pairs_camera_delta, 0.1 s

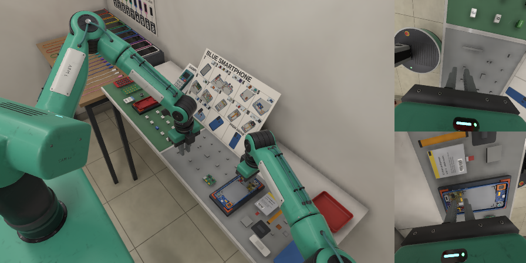R 181 176 936, -2 68 73, -79 44 -43, 17. L -48 72 1013, -2 70 71, 79 -43 44, 17. Base. Camera 839, 1 -70 -71

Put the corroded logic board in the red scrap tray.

R: position x=-5 y=-2 z=+6 rotation rx=-0.6 ry=+0.4 rz=-0.3 | L: position x=+0 y=+0 z=+0
